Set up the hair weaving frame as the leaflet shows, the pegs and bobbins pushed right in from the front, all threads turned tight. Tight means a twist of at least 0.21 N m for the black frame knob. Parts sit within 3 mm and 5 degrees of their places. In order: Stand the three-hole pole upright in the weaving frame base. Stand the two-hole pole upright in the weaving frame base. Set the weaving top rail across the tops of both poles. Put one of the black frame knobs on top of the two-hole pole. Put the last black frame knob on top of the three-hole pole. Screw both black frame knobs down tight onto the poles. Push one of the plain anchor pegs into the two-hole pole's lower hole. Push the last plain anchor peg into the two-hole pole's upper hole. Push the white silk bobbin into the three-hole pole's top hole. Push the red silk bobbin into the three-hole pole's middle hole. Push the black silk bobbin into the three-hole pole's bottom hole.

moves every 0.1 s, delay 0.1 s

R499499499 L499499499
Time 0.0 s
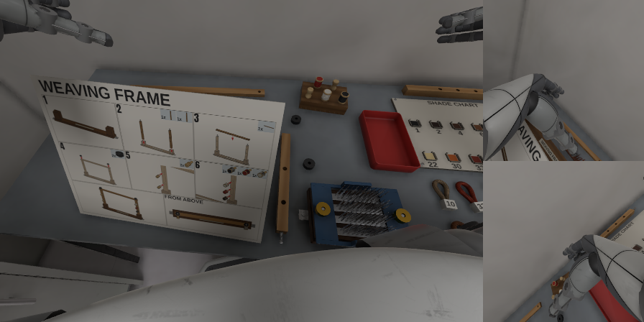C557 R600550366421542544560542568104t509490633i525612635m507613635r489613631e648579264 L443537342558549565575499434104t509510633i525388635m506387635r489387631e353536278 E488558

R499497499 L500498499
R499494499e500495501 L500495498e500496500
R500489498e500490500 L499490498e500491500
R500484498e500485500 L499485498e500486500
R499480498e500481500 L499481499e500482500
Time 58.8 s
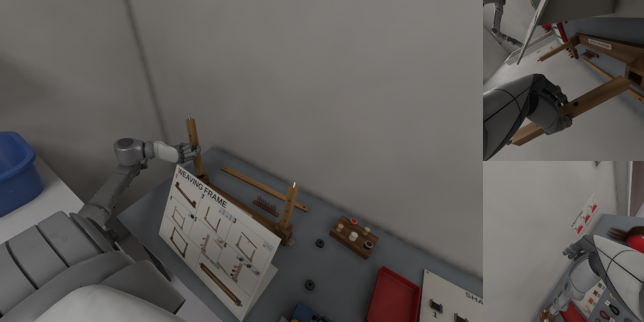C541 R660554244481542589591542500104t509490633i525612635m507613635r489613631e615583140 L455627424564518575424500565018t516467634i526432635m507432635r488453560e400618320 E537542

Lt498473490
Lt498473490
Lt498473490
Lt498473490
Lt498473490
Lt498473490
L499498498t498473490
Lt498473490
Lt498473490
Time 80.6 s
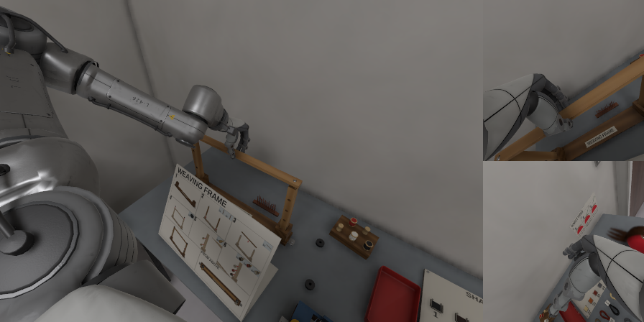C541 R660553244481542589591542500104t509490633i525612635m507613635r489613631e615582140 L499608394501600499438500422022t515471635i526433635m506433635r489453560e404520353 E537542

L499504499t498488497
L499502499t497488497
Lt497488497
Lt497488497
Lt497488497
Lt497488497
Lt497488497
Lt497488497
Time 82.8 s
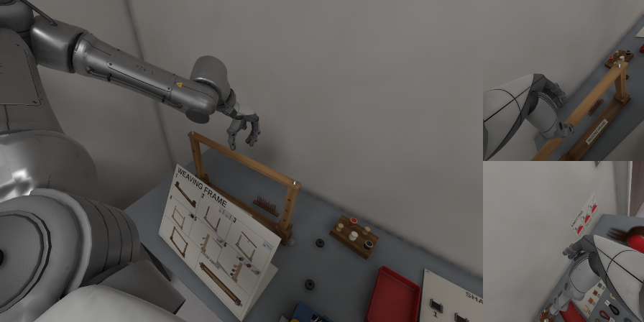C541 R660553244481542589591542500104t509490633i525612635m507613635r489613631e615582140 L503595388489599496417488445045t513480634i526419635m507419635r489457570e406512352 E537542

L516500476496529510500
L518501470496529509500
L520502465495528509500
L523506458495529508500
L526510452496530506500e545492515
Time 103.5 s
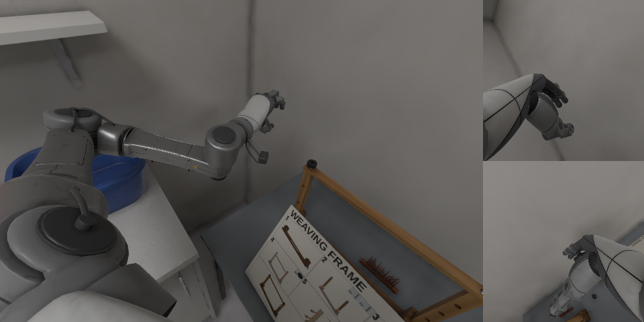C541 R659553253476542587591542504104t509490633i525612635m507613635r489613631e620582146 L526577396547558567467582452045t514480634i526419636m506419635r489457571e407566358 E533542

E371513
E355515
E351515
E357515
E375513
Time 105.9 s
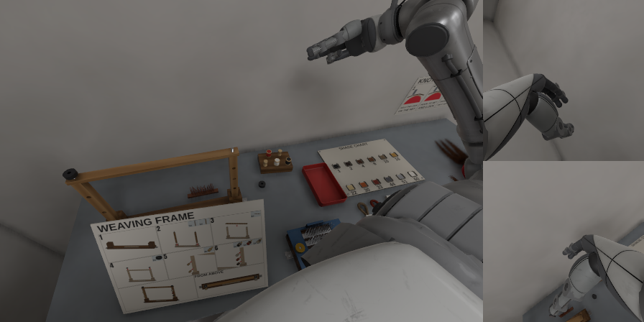C548 R545552392410542511530542585104t509490633i526612635m507613635r490543574e628580316 L362576324456558569532582452045t514480634i526419636m506419635r489457571e351565199 E466549

R499519502501490494500t501509500i500492500m500493500
R498534503503484490500t502510500i500491500m500490500
R496548504505480487500t502509500i500491500m500489500
R493556501508480485500t502510500i500491500m500489500
R490557498512481484500t502510500i500490500m500490500
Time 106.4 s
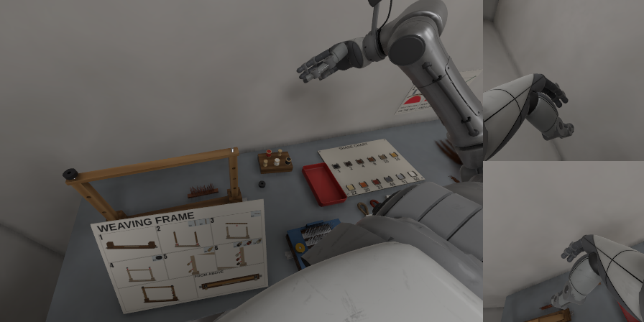C548 R544570393418557491513534593079t511504634i526599636m506599635r489544571e628582314 L362576324456558569532582452045t514480634i526419636m506419635r489457571e351565199 E466549

R488557496514482483500t502511500i500489500m500490500
R487557494514483483500t502510500i500489500m500490500
R486558493514484484500t500504500i500499500
R485558493514484485500t501512499i499494500m500494499r500500499
R485558493513484485500t500499500i500497500m500499500r500499500
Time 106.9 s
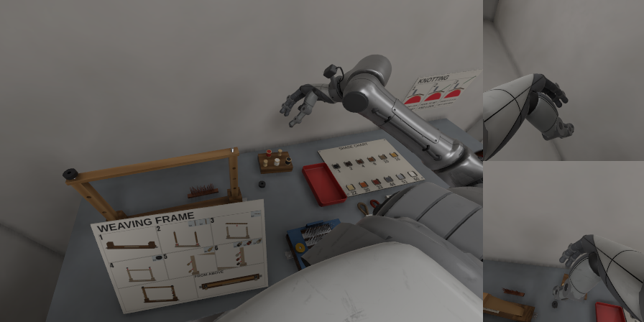C548 R538603391444582485487509599052t513518634i526587636m506585635r489544571e626589311 L362576324456558569532582452045t514480634i526419636m506419635r489457571e351565199 E466549

R485557493512483485500t500501500i500495500m500497500
R484557492511483484500t500510498i500494499m500494499r500500499
R484558492511483484500t500499500i500499500m501500500r500501500
R483558491510483484500t500498501m500500501
R482558491510482484500r500500501
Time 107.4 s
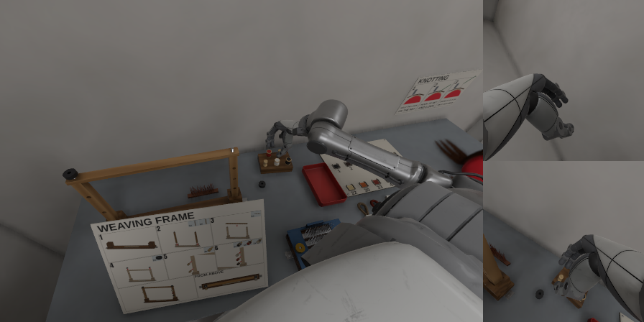C548 R531633388472596490460498591038t515526633i525579635m507580634r489543571e622598312 L362576324456558569532582452045t514480634i526419636m506419635r489457571e351565199 E466549

R483556491509484486500
R485554492507486488500
R489545494505491491500
R494533496503495496500
R498519498501498499500
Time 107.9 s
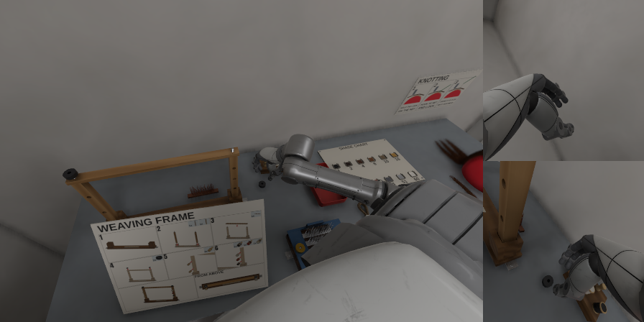C548 R523664384500600500435500576044t514521634i525581636m506581636r489544572e612609313 L363576324456558569532582452045t514480634i526419636m506419635r489457571e352565199 E466549

R501508499
hold
R500499499
hold
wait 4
R501498499
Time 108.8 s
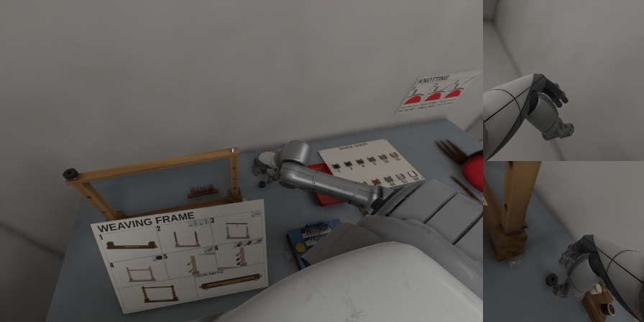C548 R523668384500600500435500576044t514521634i525581636m506581636r489544572e610612312 L363576324456558569532582452045t514480634i526419636m506419635r489457571e352565199 E466549

hold
hold
R500509498
R500518498
R501520499
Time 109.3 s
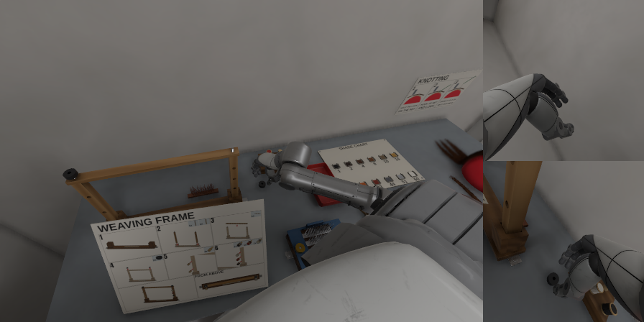C548 R523671384500600500435500576044t514521634i525581636m506581636r489544572e610612312 L363576324456558569532582452045t514480634i526419636m506419635r489457571e352565199 E466549

R501518499500500500500
R501516499
R500511499
R500505499
hold
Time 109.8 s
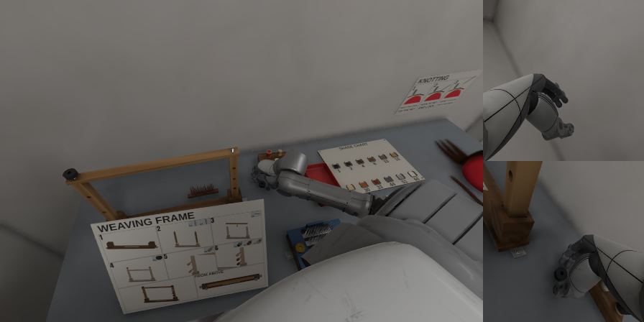C548 R523679384500600500434500576044t514521634i525581636m506581636r489544572e607616310 L363576324456558569532582452045t514480634i526419636m506419635r489457571e352565199 E466549

hold
R501500499t501503500i500498500m500497500
Rt501507500i500494500m500494500
Rt502510500i500491500m500491500
Rt501505500i500490500m500494500
Rt501505500i500494500m500494500
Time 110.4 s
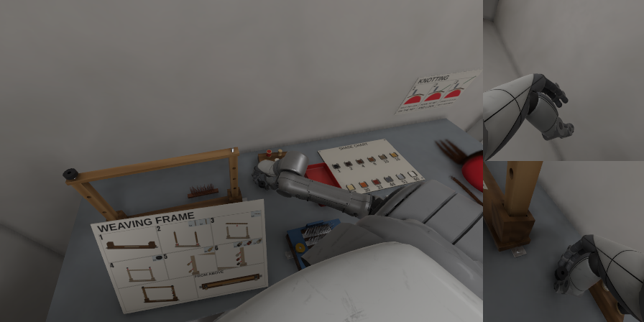C548 R523680384500600500435500576029t515529634i525574636m506573636r489544572e607616309 L363576324456558569532582452045t514480634i526419636m506419635r489457571e352565199 E466549

Rt500502500i500498500m500498500
Rt501511497i499496498m500495498r500500498
Rt502521493i499491497m500491496r500500497
Rt503528490i498487496m500487494r500500497
Rt502526491i498487496r500500497
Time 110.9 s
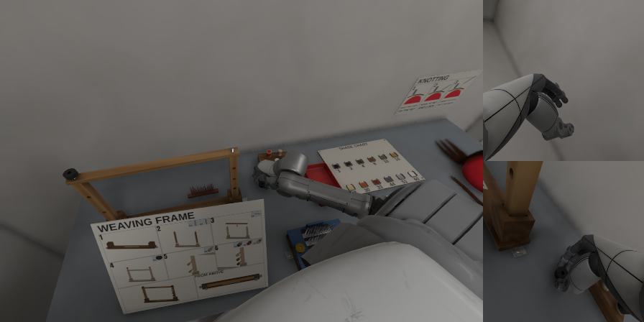C548 R523680384500600500435500576022t516532634i526570635m507571635r489544569e607616309 L363576324456558569532582452045t514480634i526419636m506419635r489457571e352565199 E466549

Rt502526491i498485496m499485494r500500497
Rt502526490r500500497
Rt502527490m500486494r500500497
Rt502526491m500487495r500501497
R500497500t502524491i498487495m500488495r500501497
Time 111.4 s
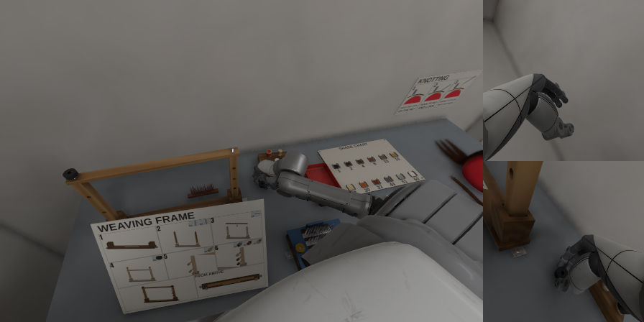C548 R523680384500600500435500576021t516532634i526569636m507570635r489544564e607616309 L363576324456558569532582452045t514480634i526419636m506419635r489457571e352565199 E466549

R500490500t502523492i498488496m500489496r500501497
R500481499501499500500t501521493i498490497m500490496r500501498
R497469499504495501500t501521493
R493461501507489503500t501520494r500502499
R488459502511482505500t501520494
